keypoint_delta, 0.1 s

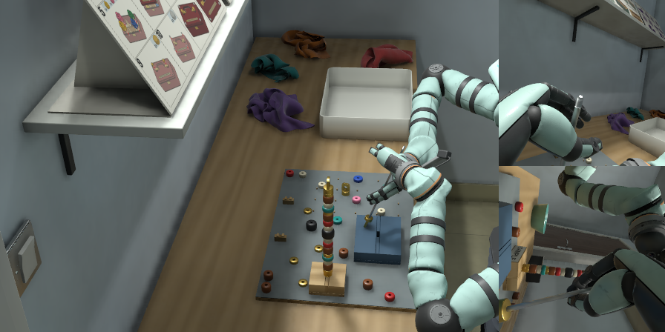R 240 1036 1452, -87 40 -27, 6 -46 -89, 0, tips 13 35 104, 20 43 105, 5 43 104. L 281 933 1484, 14 44 88, 86 39 -33, 24, tips 13 -21 104, 18 -57 105, 3 -58 105. Base. Camera 1176, -3 54 84, 100 5 0

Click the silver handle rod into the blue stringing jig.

R500500500t500498500i500503500m500503501 L500500500496498502504502499t500500500i500500500m500500500 B500500500
